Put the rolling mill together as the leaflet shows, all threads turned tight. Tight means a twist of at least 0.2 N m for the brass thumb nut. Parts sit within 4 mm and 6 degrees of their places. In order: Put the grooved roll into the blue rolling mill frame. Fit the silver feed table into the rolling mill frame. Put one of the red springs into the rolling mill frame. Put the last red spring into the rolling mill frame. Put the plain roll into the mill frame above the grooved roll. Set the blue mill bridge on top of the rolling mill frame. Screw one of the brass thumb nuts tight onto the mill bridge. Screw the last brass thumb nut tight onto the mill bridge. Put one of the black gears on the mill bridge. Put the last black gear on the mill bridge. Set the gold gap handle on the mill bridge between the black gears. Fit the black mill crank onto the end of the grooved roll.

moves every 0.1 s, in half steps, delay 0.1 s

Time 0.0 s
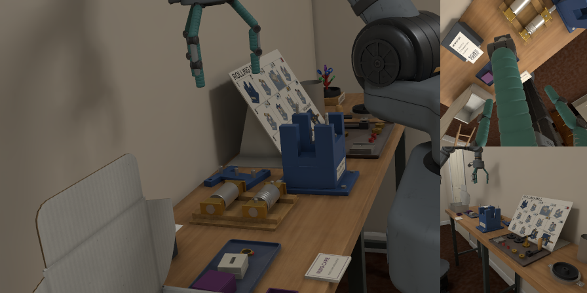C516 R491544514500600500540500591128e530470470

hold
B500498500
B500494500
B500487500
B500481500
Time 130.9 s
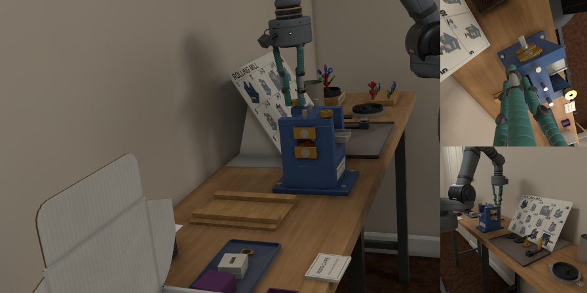C516 R536577599501600499598499480026e592486602

R500500500501602498500
R500500500501600498500
R500500500501600498500
R500500500501600498500
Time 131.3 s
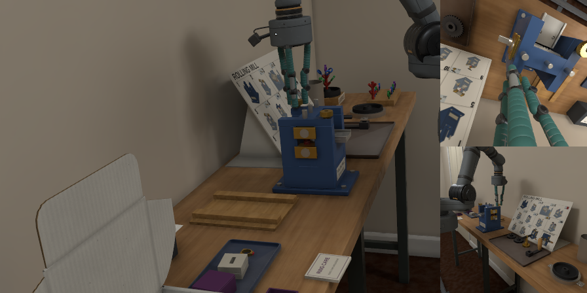C516 R536577599501600499558498418026e592485602

R500500500501594498500e501504503
R500500500501556498500
R500500500501520498500
hold
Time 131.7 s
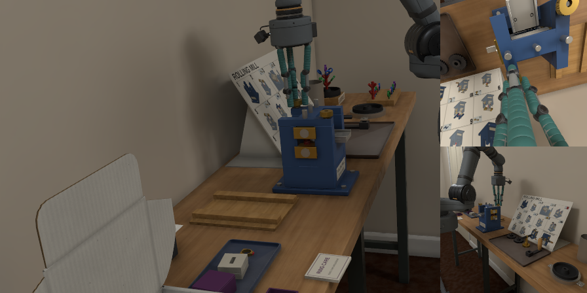C516 R536577599500600499507499400026e592486602

hold
R500500500500500500510
R500500500500500500509
hold
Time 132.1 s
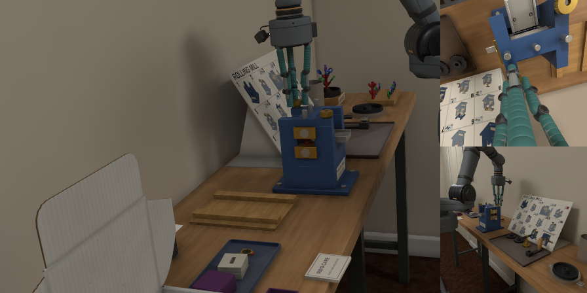C516 R536577599500600499506499400030e592486602

hold
R500500500500492500500
R500500500500456500500
R500500500500416500500
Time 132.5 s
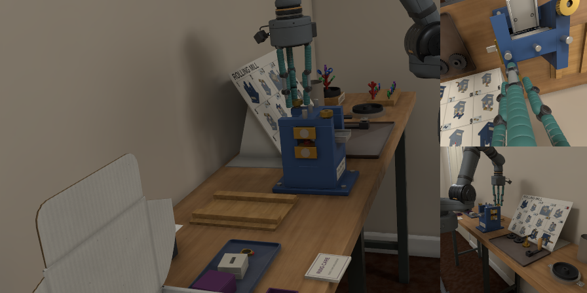C516 R536577599501600499513499401035e592486602

R500500500499396502500
R500500500499392502500
R500500500500392500500
R500500500500392500500
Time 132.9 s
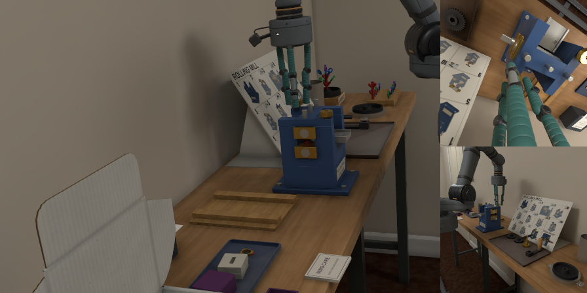C516 R536577599501600499579499438035e592486602

R500500500498392499500
R500500500500392500500
R500500500499394502500
R500500500499394502500
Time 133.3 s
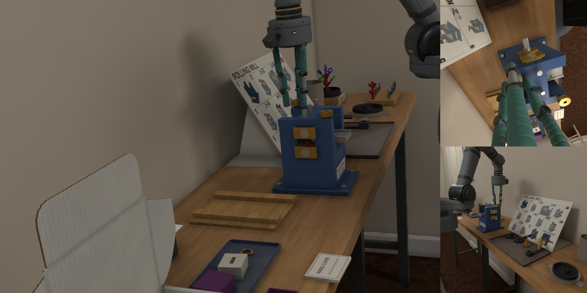C516 R536577599501600500599499515035e592486602

R500500500500394500500
R500500500500392500500
R498500499498392499500
R500500500498394499500
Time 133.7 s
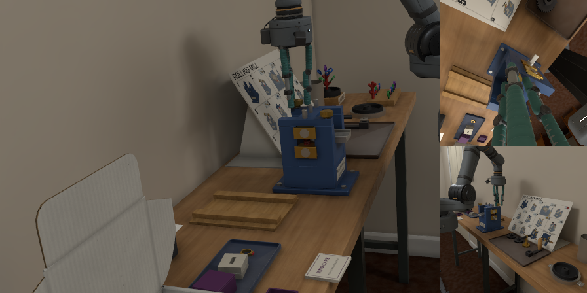C516 R536577599500600500557500582035e592486602

R500500500499394502500
R500500500499394502500
R500500500500394500500
R500500500500392500500
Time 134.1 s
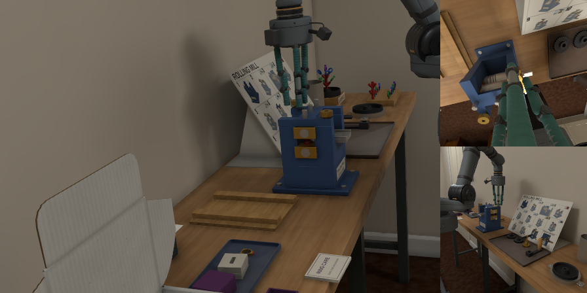C516 R536577599500600499480501598035e592486602

R500500500500394500500e502508505
R500500500499392502500
R502500501499392502500
R500500500500392500500
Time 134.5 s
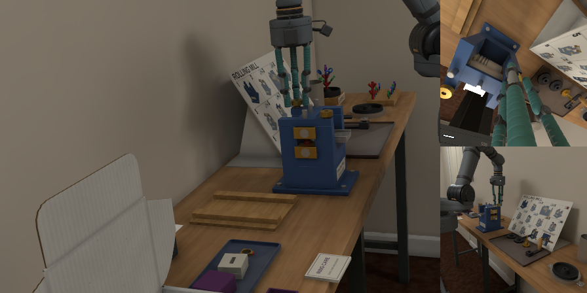C516 R536577599499600499415500553035e593487603

R500502500500392500500
R500500500500394500500
R502500501500394500500
R500500500500400500500
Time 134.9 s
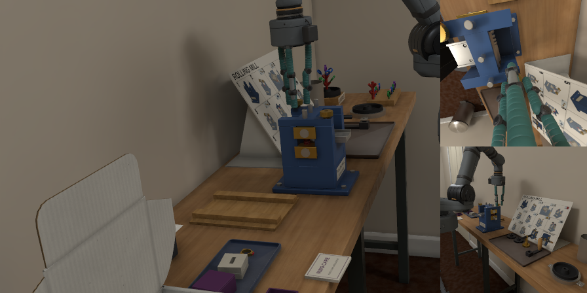C516 R536577599500600499403500474035e593487603

R498500499500438500500
hold
R500500500
hold
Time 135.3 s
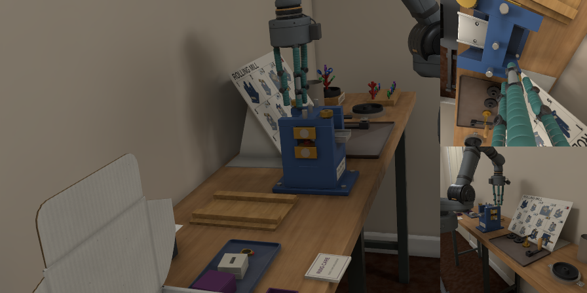C516 R536577599500600499420500440035e592487603

R500500500500500500486
hold
hold
hold
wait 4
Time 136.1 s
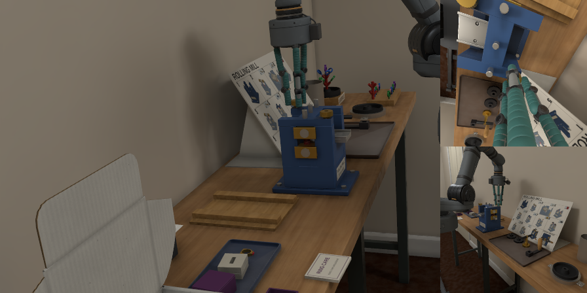C516 R536577599500600499420500440027e592487603

hold
R500500500500500500492
R500500500500508500500
R500500500500546500500
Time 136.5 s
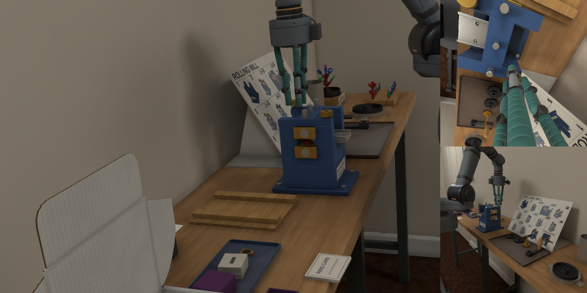C516 R536577599500600499419500441026e592487603

R500500500500586500500
R500500500500602500500
R500500500501606498500
R500500500501608498500
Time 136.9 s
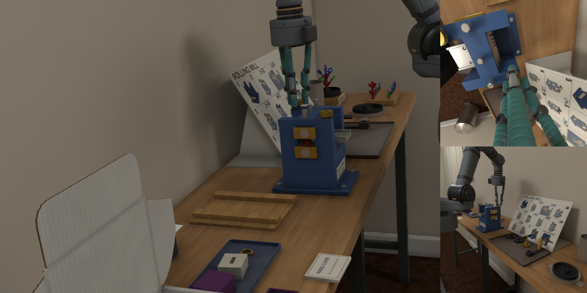C516 R536577599500600499400500500026e593486603

R500500500500608500500e501504503
R500500500500606500500
R500500500501606498500
R499500502501608498500
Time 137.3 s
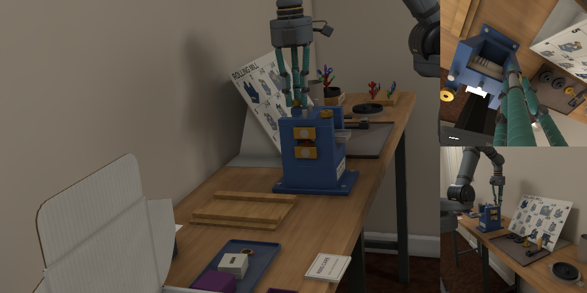C516 R536577599500600499431500573026e593487603

R500500500500608500500
R500500500500608500500
R500500500501606498500
R500500500501606498500
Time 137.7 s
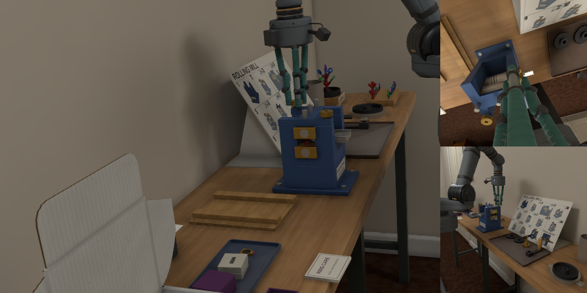C516 R536577599500600499506500600026e592486603

R500500500501608498500
R500500500500608500500
R500500500500608500500e498504504
R500500500501606498500
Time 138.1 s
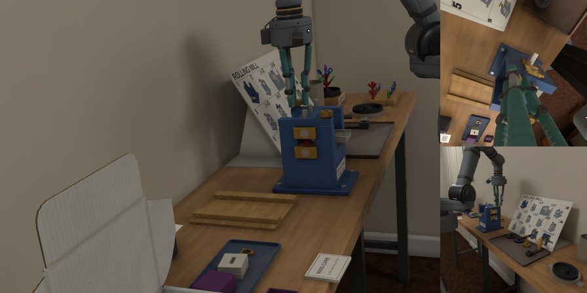C516 R536577599500600499577500564026e592486602

R500500500500608500500
R500500500501608498500
R500500500501608498500
R500500500500606500500
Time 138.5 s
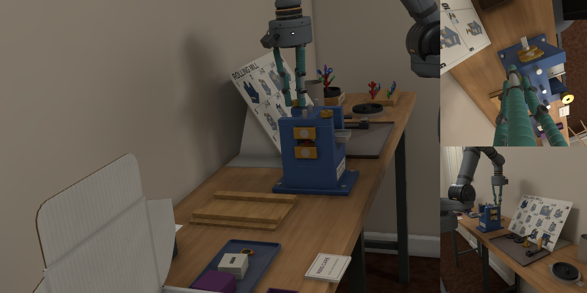C516 R536577599501600499599499488026e592486603

R500500500501606498500
R500500500501608498500
R500500500501608498500
R500500500501608498500
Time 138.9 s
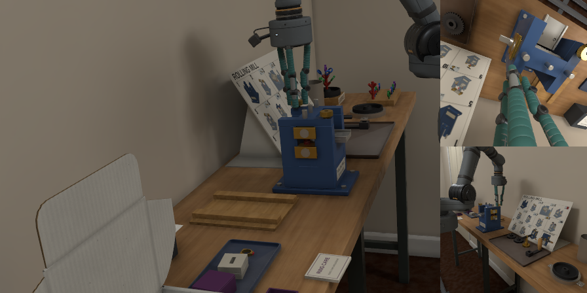C516 R536577599501600499560499420026e592486602

R500500500501600498500e501504503
R500500500501562498500
R500500500500522500500
hold
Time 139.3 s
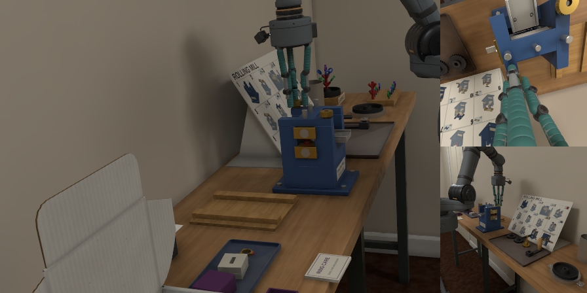C516 R536577599500600499506499400026e592486602

hold
R500500500500498500510
R500500500500498500509
hold
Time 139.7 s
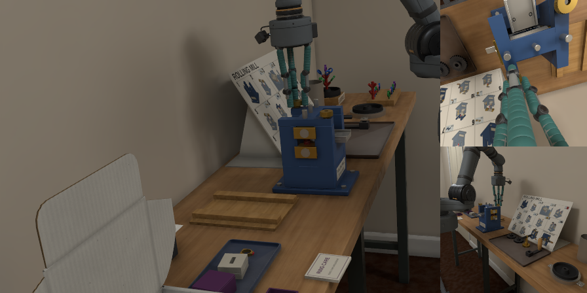C516 R536577599500600499506499400028e592486602

hold
R500500500500494500500
R500500500500456500500
R500500500500416500500
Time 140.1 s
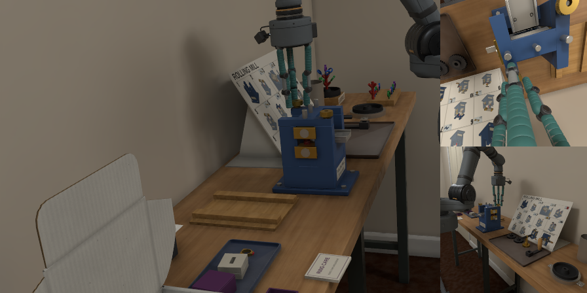C516 R536577599500600499512499401035e592486602

R500500500500400500500
R500500500500396500500
R500500500499396502500
R500500500499396502500
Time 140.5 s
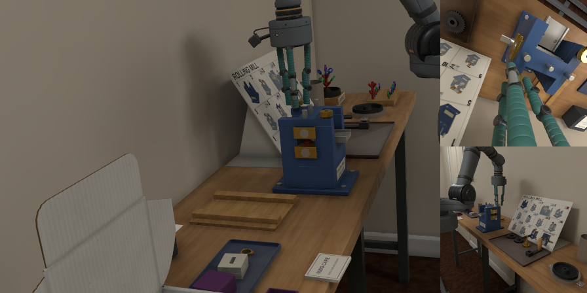C516 R536577599501600499577499436035e592486602

R500500500500396500500
R500500500500394500500
R498500499498394499500
R500500500498396499500
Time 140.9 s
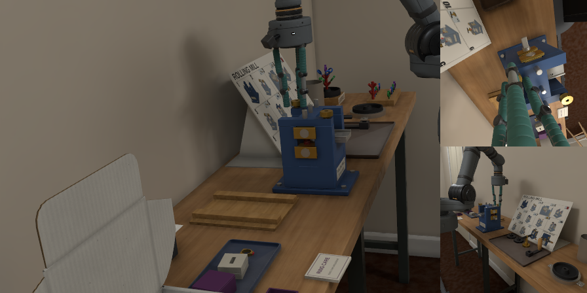C516 R536577599501600500599499510035e592486602

R500500500499396502500
R500500500499396502500
R500500500499396502500
R499500502500394500500
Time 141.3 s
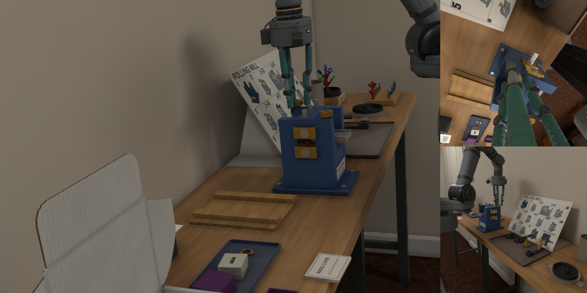C516 R536577599500600500563500578035e592486602

R500500500500396500500
R500500500500396500500
R500500500499394502500
R500500500499396502500e503508506
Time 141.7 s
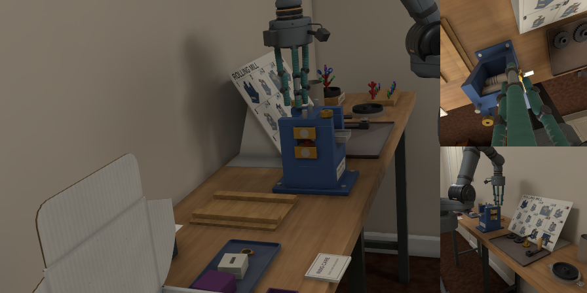C516 R536577599500600500488500599035e592486602

R500500500500396500500
R502500501500396500500
R500500500500396500500
R500500500500394500500
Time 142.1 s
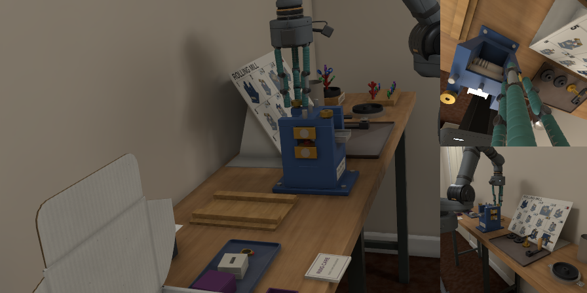C516 R536577599500600499421500561035e593487603

R500500500500396500500
R500500500500398500500
R500500500500396500500
R500500500500402500500
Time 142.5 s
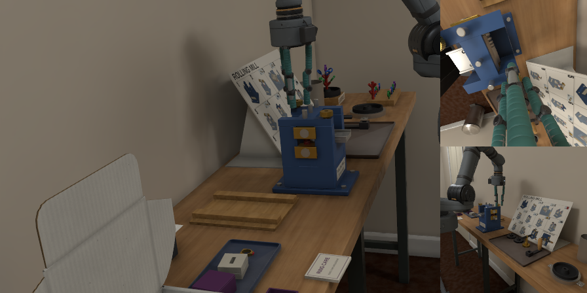C516 R536577599500600499401500487035e593487603

R500500500500438500500
hold
R500500500500498500500
hold
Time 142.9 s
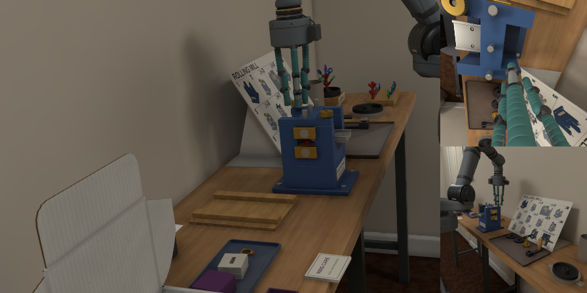C516 R536577599500600499413500452035e592487603

R500500500500500500486
hold
hold
hold
hold
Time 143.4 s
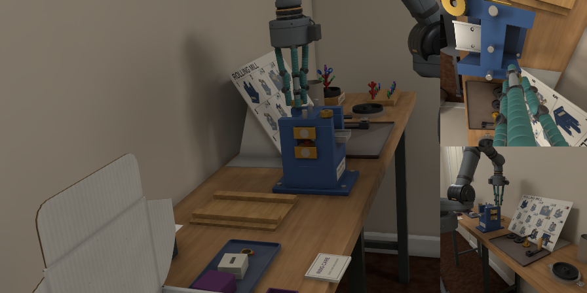C516 R536577599500600499413500451027e592487603

hold
R500500500500508500492
R500500500500544500500
R500500500500584500500
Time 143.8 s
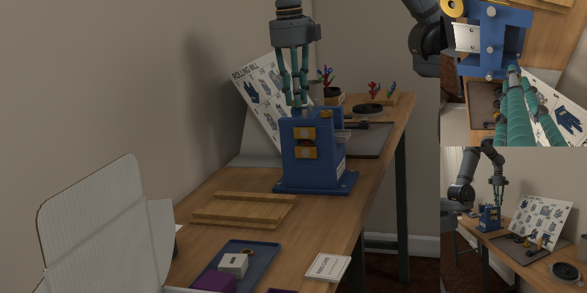C516 R536577599500600499409500458026e592487603

R500500500500600500500
R500500500500604500500
R500500500501604498500
R500500500501604498500e499506502
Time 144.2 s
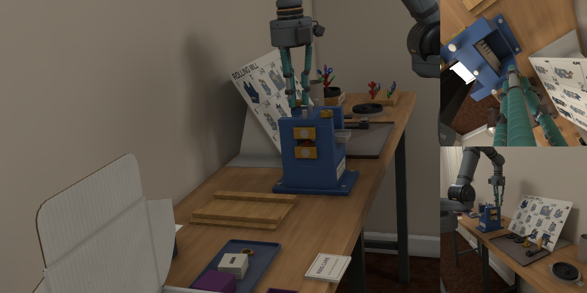C516 R536577599500600499405500531026e593486603

R500500500501606498500
R500500500500604500500
R500500500500604500500
R500500500500604500500
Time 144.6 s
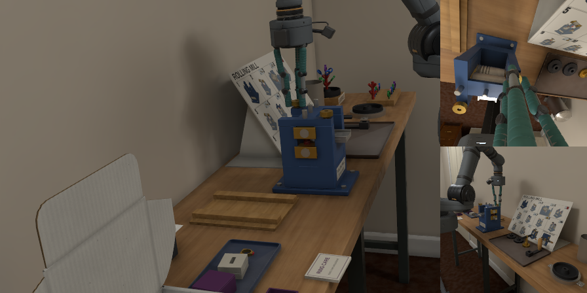C516 R536577599500600499455500589026e593487603

R500500500501606498500
R499500502501606498500
R499500502501604498500
R500500500500604500500
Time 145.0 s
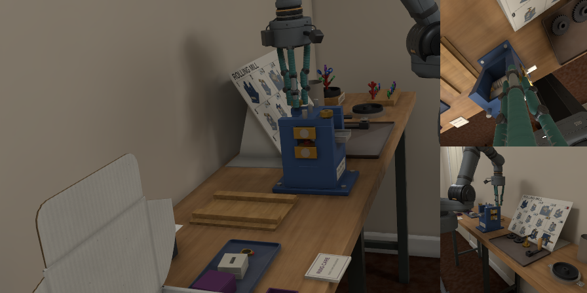C516 R536577599500600500533500595026e592486603

R500500500500606500500
R500500500501604498500
R500500500501604498500
R500500500501604498500e500504504
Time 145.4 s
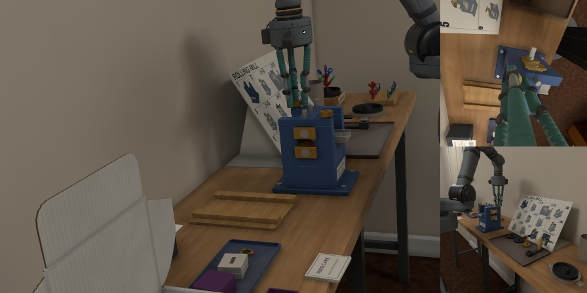C516 R536577599501600499590500543026e592486602

R500500500500604500500
R500500500500604500500
R500500500501604498500
R500500500501606498500
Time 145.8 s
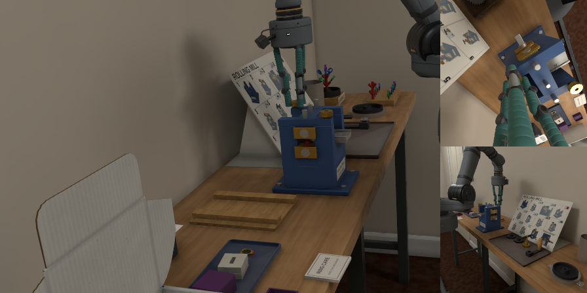C516 R536577599501600499594499466026e592486603

R500500500501606498500
R500500500501604498500
R500500500501604498500
R500500500501598498500
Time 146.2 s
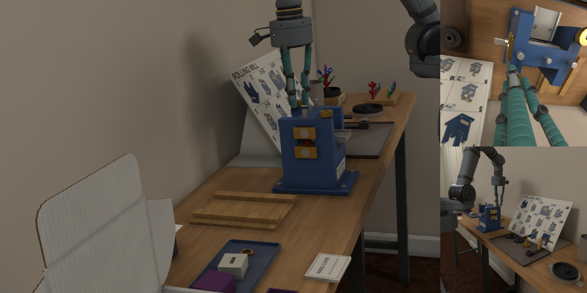C516 R536577599500600499541499409026e592486602

R500500500501560498500
R500500500499520497500
hold
hold
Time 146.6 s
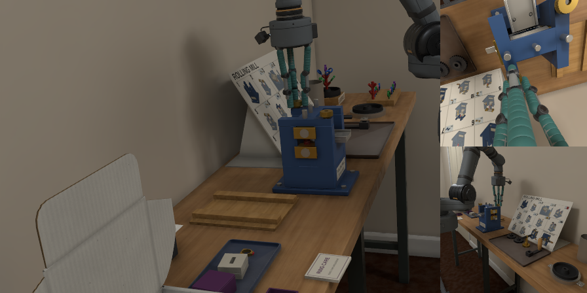C516 R536577599500600499505499400026e592485602

R500500500500500500510
R500500500500500500509
hold
hold
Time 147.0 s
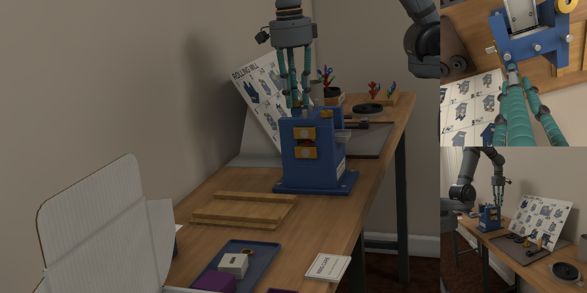C516 R536577599500600499505499400034e592485602

R500500500500476500500
R500500500500432500500
R500500500500404500500
R500500500500394500500
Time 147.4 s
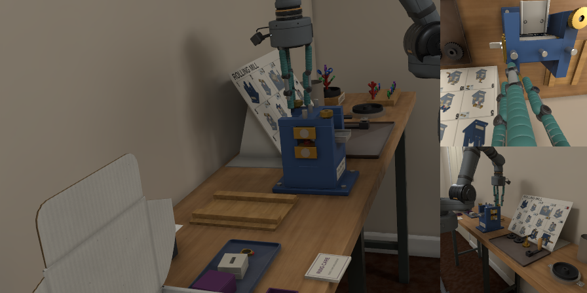C516 R536577599501600499538499407035e592485602

R500500500499392502500
R500500500499394502500
R500500500500394500500e502508505
R500500500500394500500
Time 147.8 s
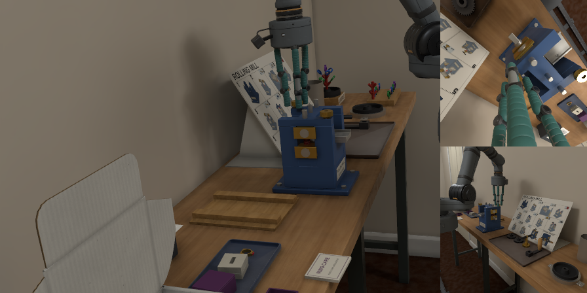C516 R536577599501600499593499464035e592486602

R502500501497394501500
R500500500497392501500
R499500502500394500500
R500500500500394500500
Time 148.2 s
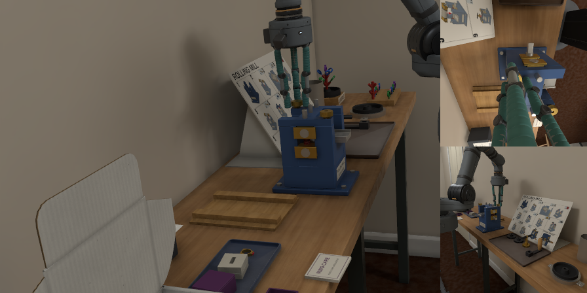C516 R536577599501600499591500542035e592486603

R500500500499394502500
R500500500499392502500
R500500500500394500500
R498500499500394500500
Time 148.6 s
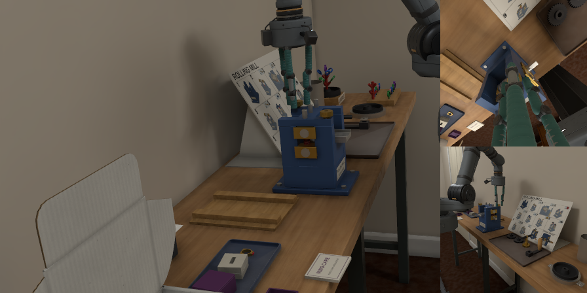C516 R536577599500600500532500595035e592486603

R498500499500392500500
R500500500500394500500
R500500500500394500500
R500500500499394502500
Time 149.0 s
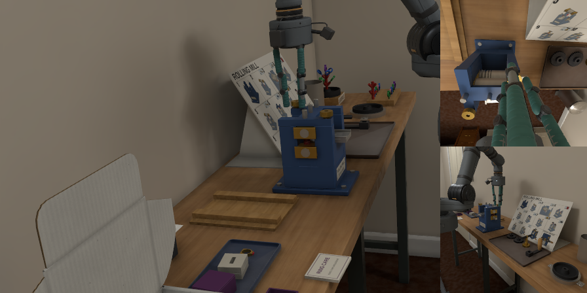C516 R536577599500600500454500589035e592486603

R500500500497392501500
R502500501500394500500
R500500500500396500500
R500500500500394500500
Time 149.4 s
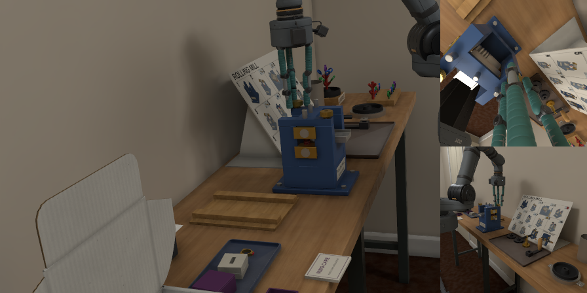C516 R536577599500600499404500528035e593486603

R500500500500416500500e501508503
R500500500500460500500
hold
hold
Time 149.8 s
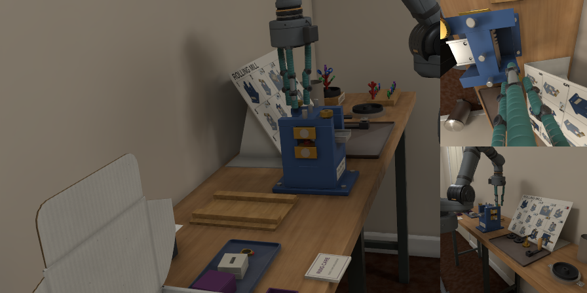C516 R536577599500600499402500480035e592487603

hold
R500502500500500500477
hold
R500500500
hold
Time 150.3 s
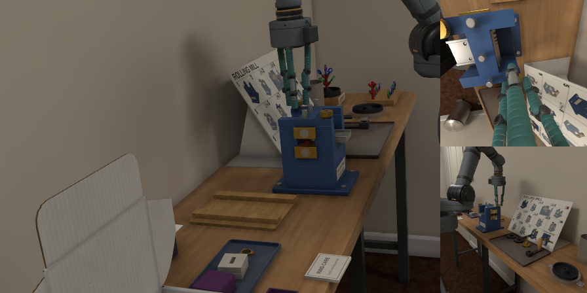C516 R536578599500600499402500480029e592487603

hold
hold
R500498500500524500500
R500498500500566500500
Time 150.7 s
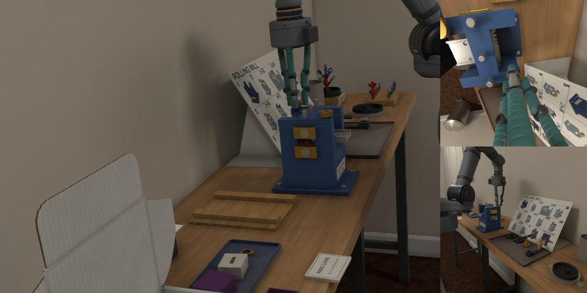C516 R536578599500600499402500480026e592487603

R500498500500596500500
R500498500500606500500
R500498500501604498500
R500498500501604498500
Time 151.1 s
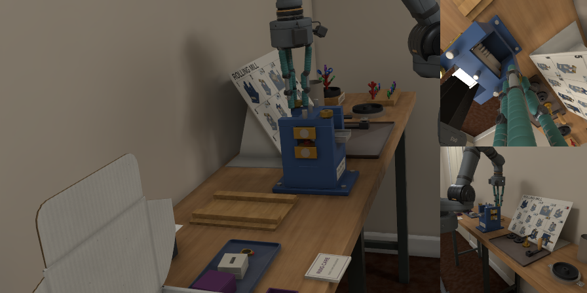C516 R536578599500600499409500542026e593487603

R500498500501604498500
R500498500501606498500
R500498500501604498500
R500498500500604500500
